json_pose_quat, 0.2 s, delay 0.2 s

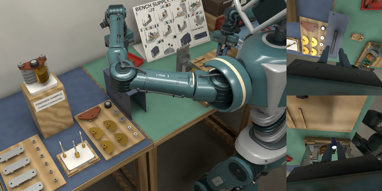R 372 -132 116, -12 33 -93, -94 -35 0, 16. L 501 330 241, 0 0 -100, 0 -100 0, 30. Base. Camera -459 839 1001, 63 -40 -67, -57 -82 -4
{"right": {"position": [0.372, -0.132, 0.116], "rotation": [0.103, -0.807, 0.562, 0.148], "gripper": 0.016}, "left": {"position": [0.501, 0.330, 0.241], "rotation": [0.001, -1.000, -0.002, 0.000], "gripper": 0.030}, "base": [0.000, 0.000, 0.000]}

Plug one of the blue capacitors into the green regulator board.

{"right": {"position": [0.357, -0.063, 0.122], "rotation": [0.104, -0.807, 0.562, 0.149], "gripper": 0.000}, "left": {"position": [0.502, 0.330, 0.242]}}
